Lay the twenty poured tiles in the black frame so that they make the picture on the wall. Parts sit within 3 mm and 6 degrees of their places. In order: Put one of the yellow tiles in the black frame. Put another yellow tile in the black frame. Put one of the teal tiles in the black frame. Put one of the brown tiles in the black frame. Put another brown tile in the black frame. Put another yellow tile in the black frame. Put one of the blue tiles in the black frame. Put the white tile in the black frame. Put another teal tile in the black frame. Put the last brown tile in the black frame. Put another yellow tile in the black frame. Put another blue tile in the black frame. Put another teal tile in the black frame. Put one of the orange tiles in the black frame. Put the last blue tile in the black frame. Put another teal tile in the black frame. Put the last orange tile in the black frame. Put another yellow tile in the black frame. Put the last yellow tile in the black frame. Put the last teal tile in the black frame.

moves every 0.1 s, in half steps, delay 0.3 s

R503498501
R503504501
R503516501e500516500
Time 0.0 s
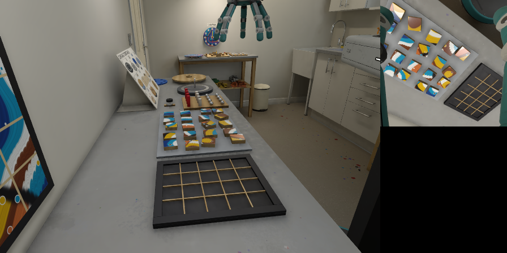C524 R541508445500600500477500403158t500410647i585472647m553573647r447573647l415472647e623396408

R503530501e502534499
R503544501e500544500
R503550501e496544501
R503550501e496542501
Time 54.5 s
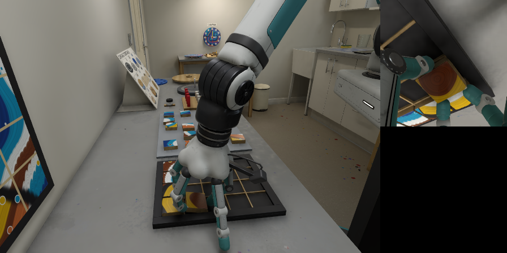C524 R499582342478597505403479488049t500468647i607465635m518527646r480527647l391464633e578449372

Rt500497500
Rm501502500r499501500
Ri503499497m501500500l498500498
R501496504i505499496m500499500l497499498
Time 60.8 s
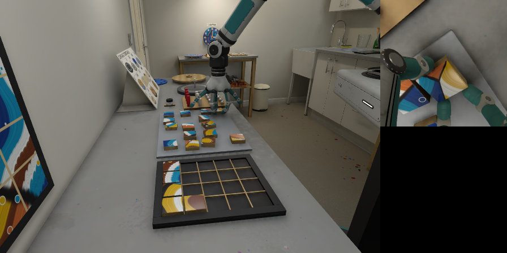C524 R526582482500600500511500401048t500469647i610464632m519526646r481526647l390464632e585447439

R474490377498542505500i501500499l502501501
R474494370495546504500r500497499l501500500
R474494370493546505500
R475496372493546505500l501500500
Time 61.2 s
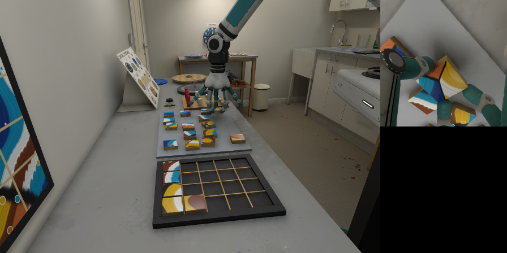C524 R522577463497600499487499401048t500469647i605466636m519526646r481526647l392465634e586441430

R474496370493546505500
R474496370493546505500
R473496373491546506500
R475496372491546504500
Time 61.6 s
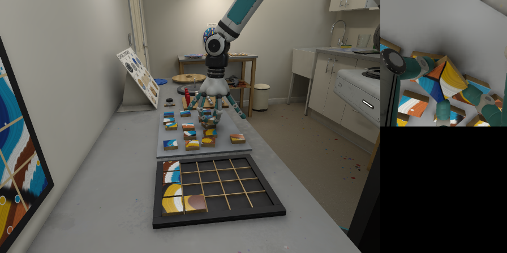C524 R516577435493600497455495411048t500469647i606466635m518526646r481526647l395466635e585438417

R475496372491546504500
R473496373491546504500
R473498373489546504500
R473498373489546504500
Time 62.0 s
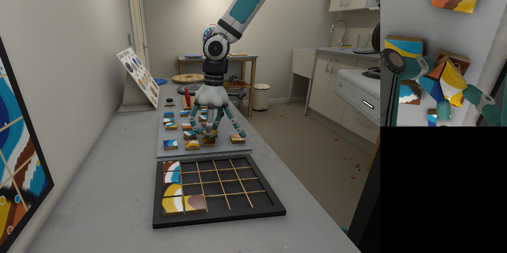C524 R510576407489599496428489431048t500469647i606466635m518526646r481526647l395466635e584437406

R473496373489546504500
R474498377488544503500
R477498382488542503500
R479500399490536502500m501498499
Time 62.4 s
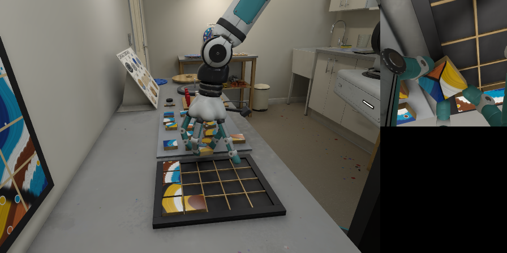C524 R503576376484598493408482464048t500469647i606466635m518526646r481526647l395466635e582439394

R483500421493528503500
R491504450494520502500
R497506475
R500506494
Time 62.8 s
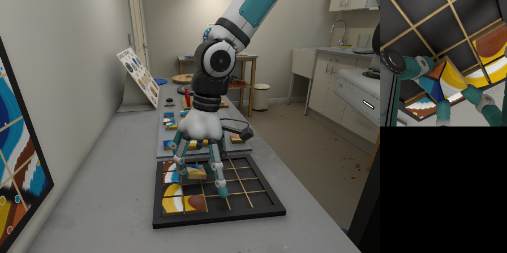C524 R498577356481598492403480488048t500469647i606466635m519526646r481526647l395466635e580443384

R503504501498500501500
hold
hold
hold
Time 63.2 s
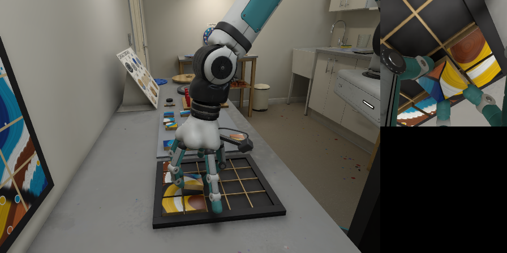C524 R498578354480598491403479491048t500469647i606466635m519526646r481526647l395466635e579444383

hold
hold
R501496504
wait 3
R503508501
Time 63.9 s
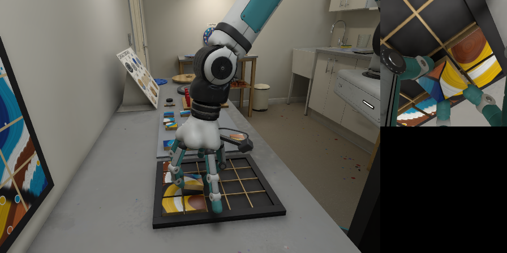C524 R498578354480598491403479491048t500469647i606466635m519526646r481526647l395466635e579444383

R503516501
R503518501
R503512501
R503506501t500502500m499500500r502498499
R503502501
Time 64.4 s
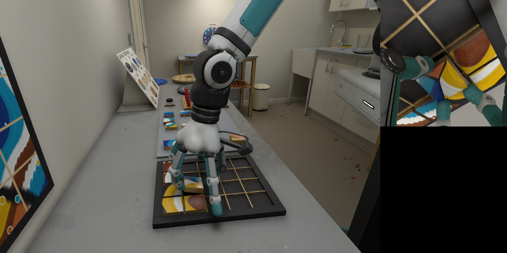C524 R498581354480598491403479491047t500470646i606466635m519525646r481525647l395466635e577446382

R503500503
R506500504i502499498
R506498504
hold
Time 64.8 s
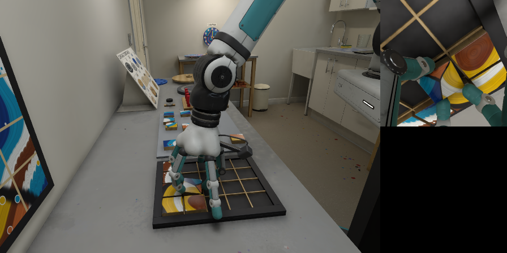C524 R498582354480598491403479491046t500470647i606466635m519525646r482526646l395466635e577446382

R503498503m499499500r500497499
hold
R503496503
R503480503
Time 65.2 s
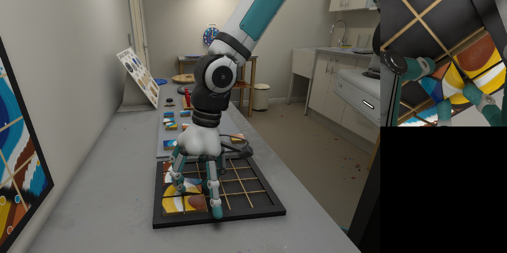C524 R498582355480598491403479491046t500471647i605466636m519526646r482526646l395466635e577446382

R505462513
R515460548499508498500r501497499
R526470587498518494500
R533482614497524493500
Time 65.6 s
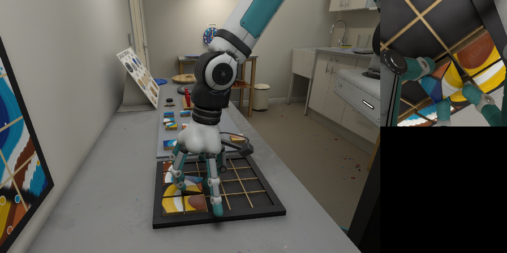C524 R498579356480598491403479491046t500471647i605466636m518525646r481526646l395466635e579444383

R534488624499526492500
R536492628500526494500
R538494627500526494500
R539496629499528492500
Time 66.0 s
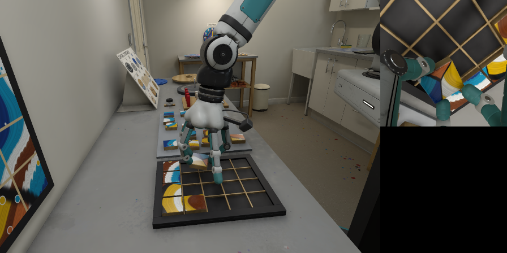C524 R505574378483598493402484507046t500470647i605466636m518525646r481525646l395466635e584438394

R536498628499528492500
R536498628500526494500
R539498629501526493500
R539500629501528493500
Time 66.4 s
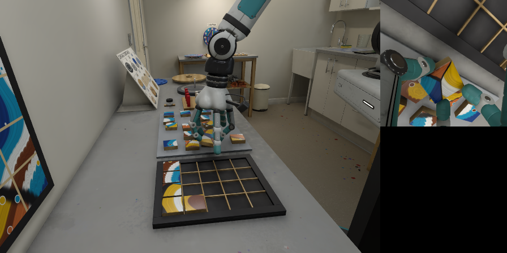C524 R513574408488599494405490529046t500470647i605466636m518525646r481525646l395466635e587435405

R536502628501528493500
R536502628501526493500
R536504628501526493500r502498499
R536506621501526493500
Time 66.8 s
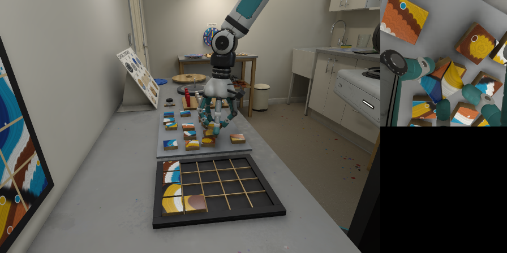C524 R520574432491600496411494545046t500470647i605466636m518525646r481525646l395466635e590435416

R531512610502524495500
R523522579503518497500
R515532548503510497500
R506530521
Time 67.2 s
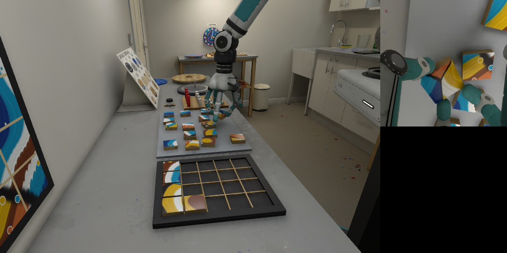C524 R528577460495600497422498562046t500470647i605466636m518525646r482526646l395466635e591437427

R502520506
R502510499
hold
hold
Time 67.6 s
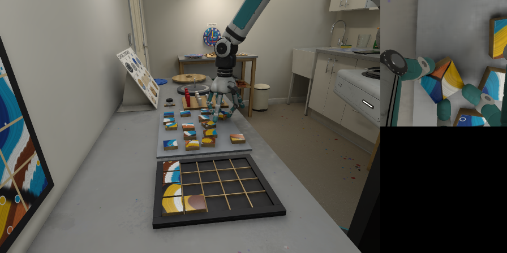C524 R529582464497600498423498564045t500470647i605466636m518525646r482526646l395466635e588441432

Ri502499499r500499500
Rt500501500i501500500r500501500
Rt500499500
Rm501501500r499501500
Rt500498500i499500501m501502500r499501500
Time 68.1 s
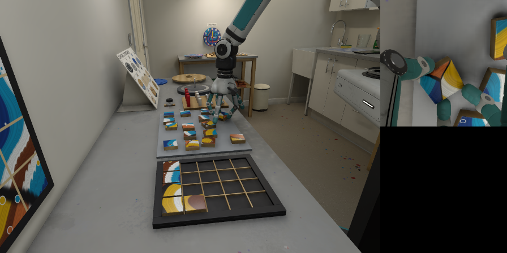C524 R529582464496600499423498564045t500470647i606465635m518525645r482525646l395466635e588441432

Rm501503500
Rt500497500m502505501r498503500
Rt500496500i503499498r498502500l498499499
Ri504499496m502502501l496499497
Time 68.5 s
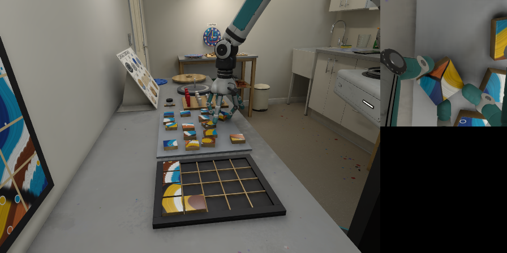C524 R529582464496600499423498564049t500468647i605466636m519526645r481527646l395466635e587441432

Ri506498495l495498496
R502490499i504499497l495498496
R502476499
R500460500500508500500i504499496l497499498
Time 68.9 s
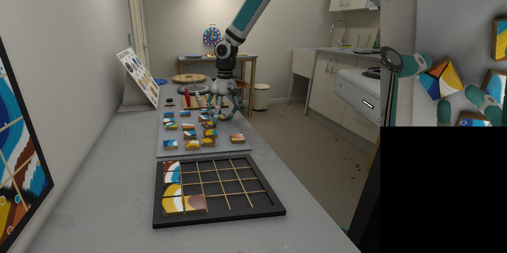C524 R529583464496600499423498564055t500464647i606465635m521529646r479529646l392465633e587441432

R501450502500520496500i504499496
R501464502501524493500i503499497
R501500502502518495500
R500522500501510497500
